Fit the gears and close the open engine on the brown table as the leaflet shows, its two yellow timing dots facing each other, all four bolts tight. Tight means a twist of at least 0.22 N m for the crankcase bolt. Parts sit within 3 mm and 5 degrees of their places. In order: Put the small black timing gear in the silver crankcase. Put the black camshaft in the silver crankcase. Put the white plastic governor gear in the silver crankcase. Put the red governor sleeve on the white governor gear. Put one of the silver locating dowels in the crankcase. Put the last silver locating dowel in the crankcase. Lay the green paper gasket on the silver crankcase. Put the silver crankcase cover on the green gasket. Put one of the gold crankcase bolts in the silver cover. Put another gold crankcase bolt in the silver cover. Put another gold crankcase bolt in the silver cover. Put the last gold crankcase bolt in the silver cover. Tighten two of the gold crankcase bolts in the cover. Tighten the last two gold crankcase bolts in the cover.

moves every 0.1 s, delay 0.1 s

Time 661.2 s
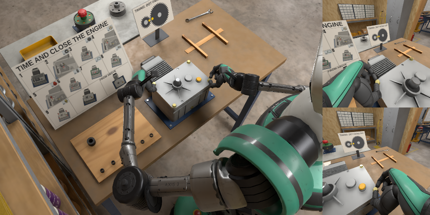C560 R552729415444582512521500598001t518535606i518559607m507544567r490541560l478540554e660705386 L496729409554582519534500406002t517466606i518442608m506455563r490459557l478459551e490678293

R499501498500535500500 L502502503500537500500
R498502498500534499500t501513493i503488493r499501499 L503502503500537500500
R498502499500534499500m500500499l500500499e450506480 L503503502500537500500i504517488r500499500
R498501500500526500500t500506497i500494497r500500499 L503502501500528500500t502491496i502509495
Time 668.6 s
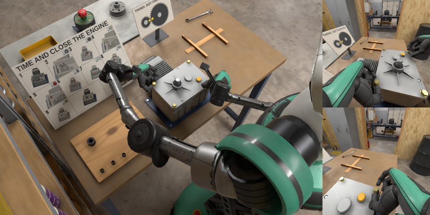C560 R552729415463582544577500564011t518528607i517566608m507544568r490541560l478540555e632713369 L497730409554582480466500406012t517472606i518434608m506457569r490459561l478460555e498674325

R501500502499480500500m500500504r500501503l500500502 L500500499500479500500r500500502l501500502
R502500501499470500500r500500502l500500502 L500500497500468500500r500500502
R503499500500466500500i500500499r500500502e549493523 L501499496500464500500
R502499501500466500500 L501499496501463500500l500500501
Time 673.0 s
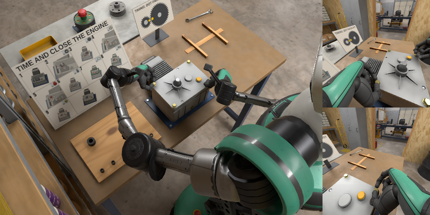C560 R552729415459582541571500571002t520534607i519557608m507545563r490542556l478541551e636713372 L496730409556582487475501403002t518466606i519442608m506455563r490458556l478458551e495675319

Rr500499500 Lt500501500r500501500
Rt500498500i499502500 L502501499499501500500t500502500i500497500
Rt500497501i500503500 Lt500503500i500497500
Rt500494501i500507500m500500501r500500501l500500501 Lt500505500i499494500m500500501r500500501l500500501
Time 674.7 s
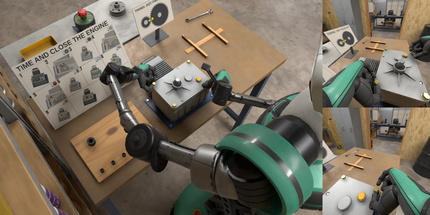C560 R552730416457582537565500576011t518528606i517566607m507543574r490540566l479539559e641712375 L496731409556582489482499402012t518472606i518434607m506456574r490460566l479461559e494678312

R502499501500466500500 L502499496500463500500
R502499502500466501500 L502500497500463500500e488494454
R501499502499466501500 L502499498501465500500
R500500502499468500500e539474532 L502499498501467499500e499502472
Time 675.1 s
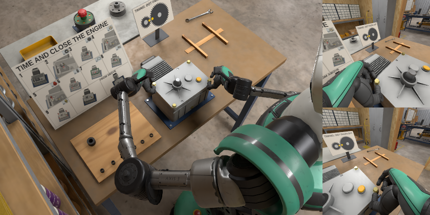C560 R552729415445582517529500596011t518528606i517566607m507543574r490540566l479539559e655708383 L496731409554583514526499404012t518472606i518434607m506456574r490460566l479461559e490678297

R500500502500469500500 L503500498501468499500
R500499503500468501500 L502500499500466499500
R500499502499466501500 L501499500500464500500
R500499502499466500500 L501499500500463500500
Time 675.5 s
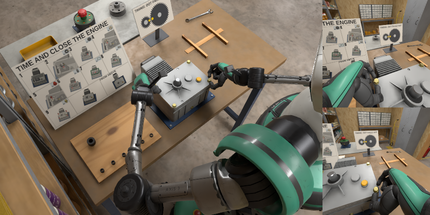C560 R552729414444582488479500598011t518528606i517566607m507543574r490540566l479539559e671693399 L497730409541582540571499429012t518472606i518434607m506456574r490460566l479461559e494684287

R499499503499466500500 L501500500500463501500
R499499504499466500500 L500500500500462501500
R499499504499466501500 L500500499500462500500
R499499504499467501500 L501501498500463500500
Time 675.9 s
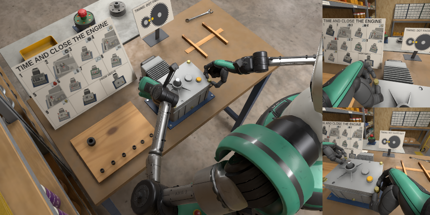C560 R552729413455582466441501581011t518528606i517566607m507543574r490540566l479539559e674682409 L497730409519582554594500466012t518472606i518434607m506456574r490460566l479461559e502693289

R498498504500469501500t500503500i500498500 L502502498499466500500t500497500i500502500e527518529
R498497503500480501500t500505500i501495500 L502502499499478500500t500495500i500505500
L500502500499490500500
Ri501495500 Li501505500
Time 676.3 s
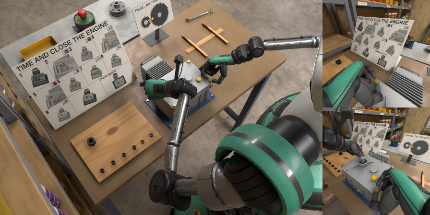C560 R552729414471582451414500551008t518531606i518564608m507543574r490540566l479539559e670673418 L496730409495581558600500508008t518470606i518436607m506456574r490460566l479461559e512701298

Ri500495500 Li501505500
Rt500501500i500495500 Lt500499500i501505500
Rt500502500i499500500 Lt500498500i499500500
Rt500503500i500501500 Lt500499500i500501500
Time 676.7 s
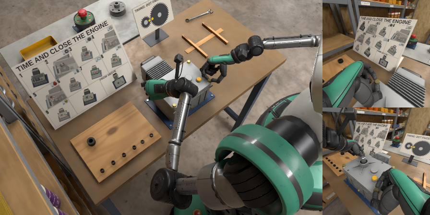C560 R552729414471582450414500550002t518534606i518558608m507543574r490540566l479539559e670673418 L496730409494582557599500511003t518466606i518441608m506456574r490460566l479461559e513701299

Rt500502498i501496498 Lt500495497i501507496m500500499r500500499
Rt501509495i502488494m500501498r500500497l500501498 Lt501488493i503514492m500500497r500500497l500500497
Rt502515490i504482489m500500497l501500497 Lt502483490i504518488
Rt502518489i504482488m500500497r500500497l501501497 Lm500500497r500500497
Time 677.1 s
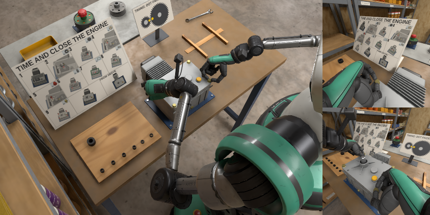C560 R552729414471582450414500550002t518534606i518558608m507544572r490541565l479539558e670673418 L496730409494582557599500511002t517466605i518442608m507456572r490460564l479460557e513701299

R501500499500502500500t502519489i504481488m500500497r500500497l501501497 L500500500500502500500t503482490i504519488m500500497r500500497l501499498
R502501498500512500500m500500497r500500497 L499500500500514500500m500500497l501499498
R502501497500523499500m500500497r500500497l500500498e511514484 L498500501500526500500m500500497r500500497l501499498
R502502496500531499500t501519488m500500497r500500497l500500498 L498500502500534500500i504519487m500500497l500500498
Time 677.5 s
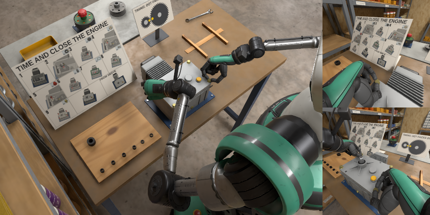C560 R552729414464582456422500563001t519535607i519558608m507543568r490540561l479540554e672675416 L496730409504582557600500493001t517465606i519442608m507456568r490460560l479459554e509699294

R502502496500534500500 L498500502500536500500m500500497r500499497l500500498
R502502496500535501500m500500497r500501497l500501498 L499501502500537500500e470472482
R501503497500535500500 L500501502500536500500m500499497r500499498l500499498
R501503497500534500500 L500501502500536500500
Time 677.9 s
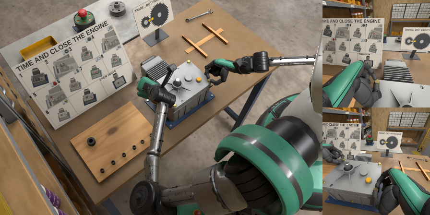C560 R552729415448582477460500591001t519535607i519558608m507544565r490541557l479541552e673688404 L496730409531582548584500446001t517465606i518442608m507456564r490459558l479459552e497688287

R501502497500534500500t501518488m500501498r500501499l500501499 L501502503500535500500
R501502497500533500500 L501502502500533500500r499499499
R500503497500531500500 L501502502499532500500
R500503497500531500500m500501500r499501499 L501502503499532500500
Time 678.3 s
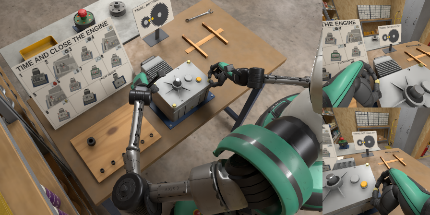C560 R552729415443582502504500600001t519535607i519558609m507545563r490542556l478542551e664703389 L496730409549582529550500414002t517465606i518442608m507455563r490458556l478458551e489677290

R500503497500533500500 L501502503499534500500
R499503498500534499500e455520471 L501502503500536500500
R499503498500535499500 L502502503500537500500
R498502498500534500500 L502502503500537499500
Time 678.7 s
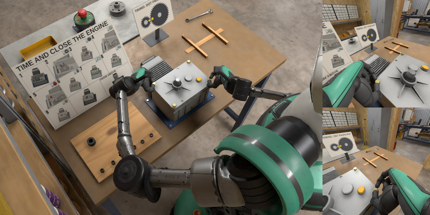C560 R552729415450582528548500588002t519534607i519558608m507545563r490543556l478542551e647711376 L496730409557582503505500400002t517465606i518442608m507455563r490458556l478458551e491677304

R498503498500534500500e452507479 L502502503500536499500
R498502499500527500500t501511494i502489494 L503501502500530500500t501490495i502511494
R499502499500515499500t500501500i500499500 L503501500499517500500t500499500i500501500
R499502500t500499500i499501500 Lt500501500i500499500
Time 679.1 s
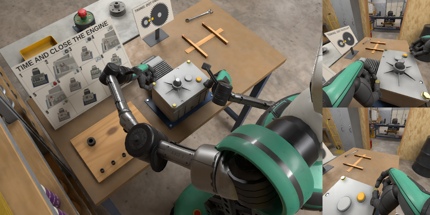C560 R553729415462582543575500566002t519535606i520558609m507545563r490543556l478542551e634713370 L496730409554582482468501405002t517466606i518442608m507455563r490458556l478458551e496674322

R499502500500501500500t500498500i499502500 L502501499t500502500i500498500
Rt500497500i500503500 Lt500503501i500497500
Rt500496501i500503500 Lt500503501i500497500
Rt499495500i499507499m500499504r500498502l500499501 Lt500506501i499494500m500501504r500501502l500501502
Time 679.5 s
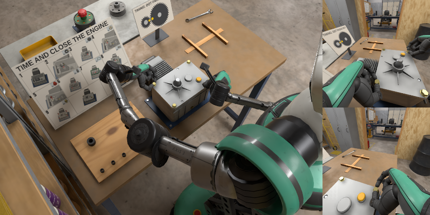C560 R552730415463582544577500564006t519532606i519560609m507545563r490543556l478542551e632713370 L497730409554582480466500406006t517468606i518440608m507455563r490458556l478458551e497673325

Ri499505499m500499506r500498506l501498505 Lt500503500m500502507r500502506l501503503
Rm500500506r500500505l500499504 Lm500502507l500502505
Rm499500506r500500503l500499503 Li500499499m500500506l500501503
R501500501500494500500m499499505r500500502l501498503 L500500499500494500500m500499504r500500502l500500502
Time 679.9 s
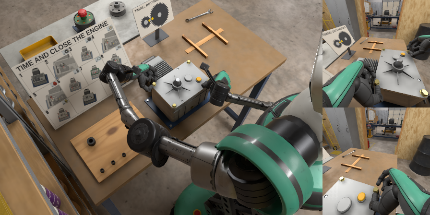C560 R552730415463582544577500564012t518528606i518566608m506544570r490541561l478540555e632713370 L497730409554582480466500406011t517472607i517434608m507457571r490460562l478461556e497673325

R501500501500482500500m500499504r500500502 L499500499500481500500m500499503r500500502l501500502
R502500501499472500500r500500502l501499502 L499500497500470501500
R502499501500467500500r500500502 L501499496500465500500r500500502l501500502
R502499501500466500500r500500502l500501501e548488526 L502499496501464500500r500500502l500500502e486501447
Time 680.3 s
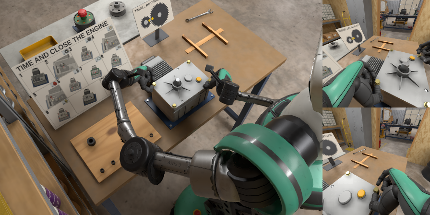C560 R552730415453582532557500582012t518528606i518566608m506543574r490541564l479538558e641713373 L496730409556582495493499400011t517472607i517434607m507456574r490460564l479461558e493677312

R502499502500466500500r500500502 L501500497501463500500
R501499503499467501500l500501501 L501500498501464500500
R501500503499468501500r500499501l500500501e540476531 L503500498500466499500e499502473
R501500502499469501500 L503500499500468499500
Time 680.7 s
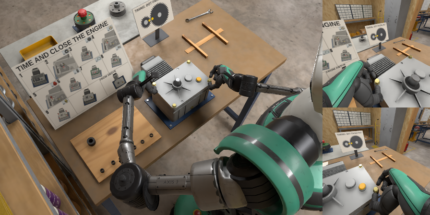C560 R552730415443582508513500599012t518528606i518566608m506543574r490541566l479539559e659707384 L496730409551583524542500409012t517472607i517434607m507456574r490460566l478461559e489676293

R500499502500469500500 L502500499500467499500
R500499503500468500500 L501499499501466500500
R499499503499467500500 L501499499500464500500
R499499503499466501500e515458539 L501500500500463501500
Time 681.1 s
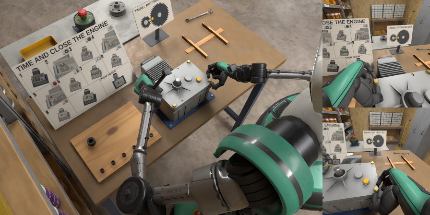C560 R552730414447582480464500593012t518528606i518566608m506543574r490540566l478539559e672692400 L497730409534582546581500442012t517472607i517434607m507456574r490460566l478461559e495685287

R499498503499466501500 L500500500500463501500
R500498504499466500500 L500501500500463500500
R499498504499466500500 L501501499500463500500
R498498504500468501500t500502500i500498500 L502502498499464500500t500498500i500501500
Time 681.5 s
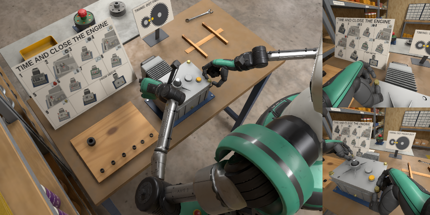C560 R552730413461582459429501570012t518528606i518566608m506543574r490540566l478539559e673680411 L496730409511581557598500482012t517472607i517434607m507456574r490460566l478461559e503694291

R498498504500478501500t500505500i500495500 L501502498499475500500t500495500i500505500
L500502499499488500500
Ri501495500 Li500505500
Rt500502500i501495500 Li500505500
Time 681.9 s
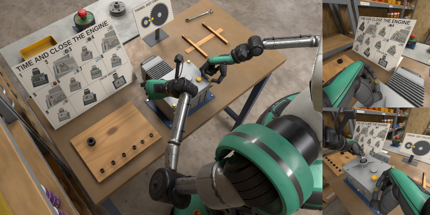C560 R552729414472582451413500550005t518532606i518562608m506543574r490540566l478539559e670673418 L496730409494581558599500510005t517467607i518438608m507456574r490460566l478461559e512700299

Ri501495500 Lt500499500i500505500
Rt500502500i499500500 Lt500498500i500505500
Lt500500499i500502499
Rt500504497i501494496m500500499r500500499l501500499 Lt501493495i502508495m500500498r500500498l501500499
Rt501510494i503487493m500500497r500500497l501501498 Lt502485491i503514490m500500497r500500497l501500497
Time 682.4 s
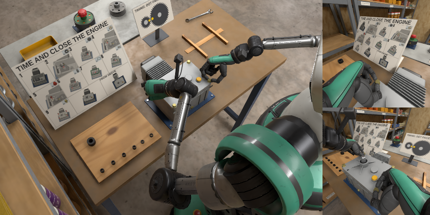C560 R552729414471582451414500550002t518534607i518559608m507543574r490540566l478539559e670673418 L496730408494582557599500510002t517466606i518442608m507456574r490460566l478461559e512700299

Rt501508495i502489494l501500497 L501500500500501500500t503482490i504517488m500500497
R501500500500510500500t500507496i500491495m500500497r500500497l501500497 L500500501500511500500t503483491m500500497r500500497l501500497e489493491
R502501499500522500500t501508496m500500497r500500497 L499499502499524500500t503482490i503519487m500500497r500500497
R504501498500530500500t501510495i502490495m500500497r500500497l500500498 L498500502500533500500m500500497l501499498
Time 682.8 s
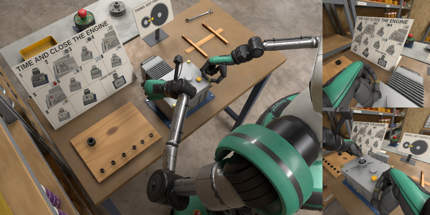C560 R551729414467582453418500557002t518534606i518558607m507544570r490540562l479539556e670674418 L496730408500582557600500501001t517465606i518442608m507456570r490460562l479461556e511700298

R503502498500533500500t501512493i502488493m500500497r500500497l500500498 L499500502500536500500m500500497r500499497l500500498
R503502498500535500500t501513493i503486492m500500497l500501498 L499500503500536500500e471473481
R503503498500535500500t502515491i504484490m500500497r500501497l500501498 L500501503500536500500i503519487m500500497r500499497l500500498
R502503498500535500500t502517490i504482489m500500497l500501498 L500501503500536500500
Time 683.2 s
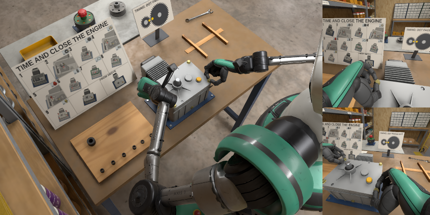C560 R551729414450582473452500588001t518535606i518558608m507544566r490540559l479540553e674683409 L496730408527582550589500454001t516465605i519442608m507456566r490459559l479461553e500691288

R502502498500534500500i504482488 L501501503500535500500
R502502497500533500500m500501498r500501499l500501499 L501501503500534500500t504483491m500499498r500499499l500499499
R502502497500531500500t501517489 L501502503499532500500
R501502497499531500500e466528470 L501502503499532500500
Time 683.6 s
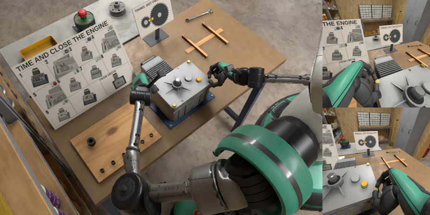C560 R552729415443582498497499600002t519534606i519558608m507544563r490541557l478541552e667698395 L496730409547582532557500418001t516465606i519442608m507455563r490459557l479460552e490678288

R501502497500532500500r500501499l500501499 L502502503500534500500r500499499l500499499
R500502497500534500500 L502502503500536500500
R500502497500535500500 L502501503500537500500
R499502498500535499500r499501499e451513476 L503501503500537500500
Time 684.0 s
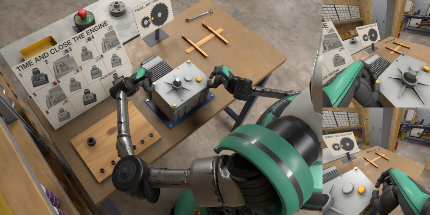C560 R552729415447582524541500591002t520534607i519557608m507545563r490542556l478542551e653709382 L496730409556582508513500401002t517466606i519442608m507455563r490458556l478459551e490676299

R499502498500534499500 L503502502500536500500
R499502498500529500500t499512494i502488493r500501500 L503501502499531499500t502488494i502513492
R499502499500517500500t500503499i501497499r501500500 L503501500499519499500t500497499i500503499
Rt500499500i500501500 L503501499499508500500t500501500i500499500
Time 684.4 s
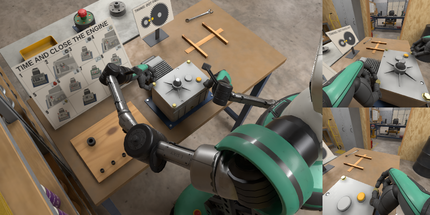C560 R553729415462582544576500565002t520534607i519557608m507545563r490543556l478542551e633712372 L496730409554582482467501405002t517466606i520443609m507455563r490458556l478459551e497673324

Rt500498500i500502500r500499500 L503501498t500502500i498498500
Rt500497500i499503500 Lt500503501i499497500
R499500500500501500500t500497500i499503500 Lt500504501i499497500
Rt499495501i499506500m500499503r500499502l500499501 Lt500506500i499493499m500501503r500501502l500501501
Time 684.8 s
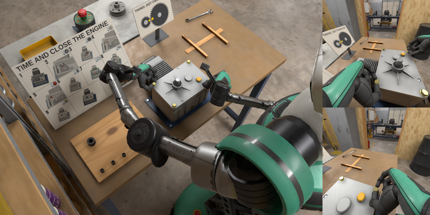C560 R552730415463582544576500564006t520531606i518560608m507545563r490542556l478542551e632713371 L497730409554582480466500406006t516469606i518439609m507455563r490458556l478459551e497673325

Rt499497500m500500506r500499504l501498505 Lt500503500m500501507r500503503l501502505
Rt498498500m500499507l500499504 Lt501501500i500497500m500502507r500501506
Rm500500506r500499506l501498504 Lm499500506r500501504
Rt499500500m500500505l500499504 Lm499500505r500500503l500500502
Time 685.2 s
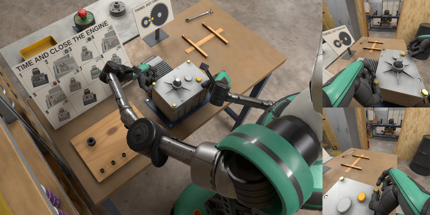C560 R552730415463582544577500564011t518528607i518565608m507543571r490540561l478540555e632712371 L497730409554582480466500406011t517472606i518434608m506457571r490460561l479461555e497673325

Rr500500504l501499504 Lr500500502l500500502
Rr500500502l500500502 Li499500499m500500502r500500502
Rr500500502l500500502 Lr500500502l500500502
Rl500500501 Lr500500502
R501500500500499500500 Lr500500502l500500502
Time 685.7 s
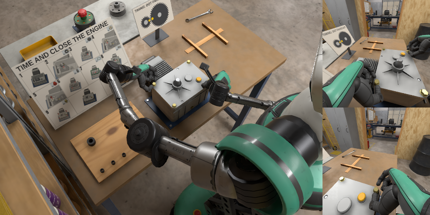C560 R552730415463582544577500564011t518528607i518565608m507544574r491540566l478539559e632712371 L497730409554582480466500406011t517472606i517434607m506457574r490460564l478461558e497673325

R501500500499490500500 L500500500500490500500
R502500501499478500500 L500500499500476500500
R502499501500469500500e545495522 L499500496500466500500
R502499500500466500500 L500499496501464500500
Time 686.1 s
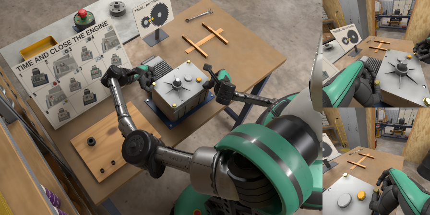C560 R552730415456582536563500578012t518528607i518565608m507544574r490540566l479539560e638712374 L496731409556582491486499401011t517472606i517434607m506457574r490460566l478461560e494676317

R502499501500466500500 L501499497501464500500e486497450
R501500502499466501500 L502500497500464500500
R501500503499468501500 L502500497500466499500e493493467
R501500502499470501500 L502500498501468499500e500504475
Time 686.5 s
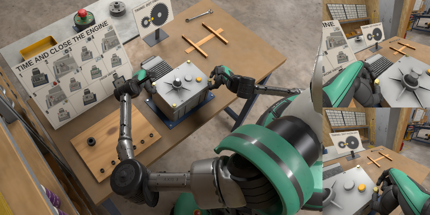C560 R552730415444582509515500599012t518528607i518565608m507544574r490540566l479539560e660705387 L496731409552583522540499408011t517472606i517434607m506457574r490460566l478461560e488675293

R500499502500471500500 L502500499501469499500
R500499502500469500500e528468533 L502499499500468500500
R499499503499468500500 L501499499500466500500
R499499503499466501500 L501499500500464501500
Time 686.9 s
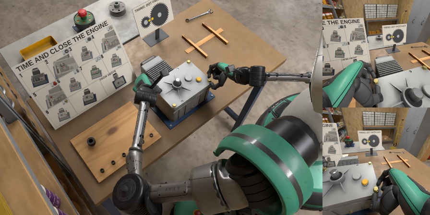C560 R552730414445582488478500598012t518528607i518565608m507544574r490540566l479539560e669697396 L497730409541582540571500430011t517472606i517434607m506457574r490460566l478461560e490679288

R499499503499466501500 L501500500500463500500
R500499503499466501500 L500500500500462500500
R499499503499466500500 L500501499500462500500
R498499503499467500500 L501501498500463501500
